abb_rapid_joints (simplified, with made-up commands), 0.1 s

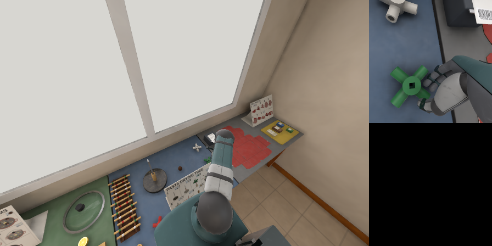R joints 48 87 64 25 0, 427 -387 34, -36 40 -84, 56 -62 -54, 25, tips 15 26 124, 24 67 125, 6 67 125. Torso joints 855. Base. Camera 14 133 1054, 65 -35 -67, -48 -88 0
MoveAbsJ [48.1,86.8,63.5,25.3,-0.2], v10, fine, tool0;
g_MoveTo 25.5;
Set_thumb [15.1,26.4,124.0];
Set_index [23.6,67.0,125.5];
Set_middle [6.2,66.9,125.2];
Set_torso [855.4];
Set_base [0.0,0.0,0.0];

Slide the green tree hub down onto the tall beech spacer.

MoveAbsJ [48.1,87.9,63.5,24.1,-0.2], v80, fine, tool0;
g_MoveTo 25.7;
Set_thumb [14.4,26.2,124.4];
Set_middle [6.2,67.2,125.0];
